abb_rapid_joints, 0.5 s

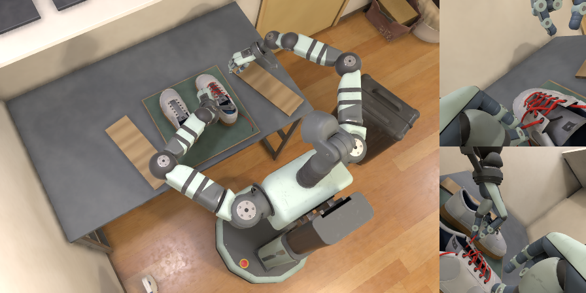R joints 109 38 65 79 22 -40 -94, 582 -91 939, 4 31 -95, 26 91 30, 9, tips 13 24 105, 13 54 105, 5 37 63, -8 34 56. L joints 97 35 81 109 46 33 -27, 556 36 873, 14 -35 -93, -98 8 -18, 0, tips 12 -35 105, 14 -43 105, 5 -37 56, -8 -35 50. Torso joints 640. Base. Camera -35 455 2260, 26 -23 -94, -52 -85 6
T_ROB_R: MoveAbsJ [109.1,38.0,65.4,78.8,22.5,-40.0,-94.2], vmax, fine, tool0;
T_ROB_R: g_MoveTo 8.9;
T_ROB_R: Set_thumb [12.7,24.1,104.5];
T_ROB_R: Set_index [12.9,54.5,105.2];
T_ROB_R: Set_middle [5.4,36.9,62.6];
T_ROB_R: Set_ring [-8.4,33.9,55.8];
T_ROB_L: MoveAbsJ [96.6,35.4,81.1,109.0,45.5,33.1,-27.2], vmax, fine, tool0;
T_ROB_L: g_MoveTo 0.0;
T_ROB_L: Set_thumb [12.3,-35.1,104.6];
T_ROB_L: Set_index [14.0,-42.6,105.2];
T_ROB_L: Set_middle [5.3,-36.5,56.3];
T_ROB_L: Set_ring [-8.2,-34.7,50.0];
Set_torso [639.7];
Set_base [0.0,0.0,0.0];

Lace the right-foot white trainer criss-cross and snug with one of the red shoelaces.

T_ROB_R: g_MoveTo 9.0;
T_ROB_R: Set_thumb [12.4,23.6,104.5];
T_ROB_R: Set_index [12.8,55.0,105.4];
T_ROB_R: Set_middle [4.5,36.9,62.1];
T_ROB_R: Set_ring [-8.4,33.1,55.3];
T_ROB_L: MoveAbsJ [96.5,35.5,81.1,109.0,45.5,33.1,-27.3], vmax, fine, tool0;
T_ROB_L: g_MoveTo 6.3;
T_ROB_L: Set_thumb [12.3,-26.4,104.5];
T_ROB_L: Set_index [12.6,-52.4,105.3];
T_ROB_L: Set_middle [5.3,-36.5,62.0];
T_ROB_L: Set_ring [-8.2,-33.7,55.1];
Set_base [0.0,0.1,0.0];
